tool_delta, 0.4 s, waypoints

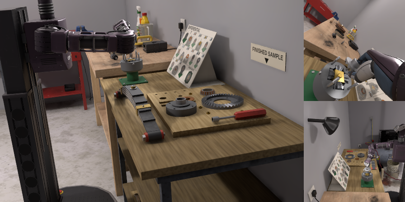R -140 329 1955, 12 93 33, 16 -35 92, 2, tips 15 30 103, 13 51 104, 6 38 53, -8 36 47, -18 35 43. Base. Camera 514, -2 31 95, 100 7 0

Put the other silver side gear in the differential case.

R501495515500499500498t502511496i501494498m500500500r500500500l501499501
